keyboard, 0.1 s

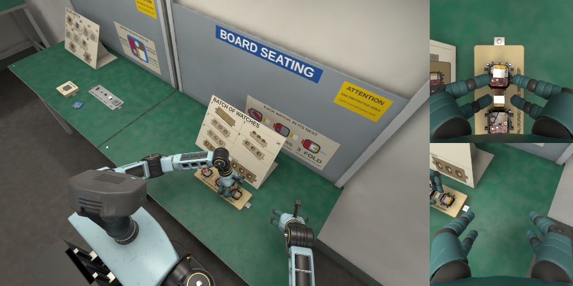R 283 906 311, 14 82 55, 97 1 -25, 87, tips 19 -52 131, 19 52 131, -19 52 131, -19 -52 131. L 92 1030 475, 30 92 -25, -65 0 -76, 28, tips 19 22 109, 19 -22 109, -19 -22 109, -19 22 109. Base. Camera 1891, 0 81 59, 100 0 0

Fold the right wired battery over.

R> x1 L> a1 f6
